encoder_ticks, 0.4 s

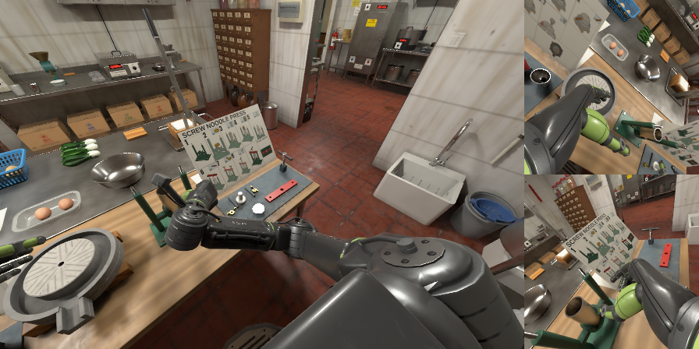R joints 37 9 -55 115 -26 -108 130, 521 -49 196, 77 31 -56, 36 -93 -2, 32, tips 15 14 124, 15 79 125, 7 43 74, -10 40 63, -21 40 59. L joints 21 55 0 129 59 -83 118, 470 258 270, 44 -77 -46, -57 -64 51, 96, tips 15 12 123, 21 -106 124, 4 -106 125, -13 -107 122, -28 -104 102. Torso joints 440. Base. Camera 93 -42 607, 62 -39 -68, -53 -85 0
2471,2156,1424,3359,1758,820,3525,32,15,14,124,15,79,125,7,43,74,-10,40,63,-21,40,59,2283,2671,2053,3520,2723,1098,3391,96,15,12,123,21,-106,124,4,-106,125,-13,-107,122,-28,-104,102,440,0,0,2048

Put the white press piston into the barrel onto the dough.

2325,2233,1529,3411,1682,860,3525,32,15,14,124,15,79,125,7,43,74,-10,40,66,-21,40,58,2283,2671,2053,3519,2724,1098,3390,96,15,12,123,21,-106,124,4,-106,125,-13,-107,122,-28,-104,102,440,0,0,2048
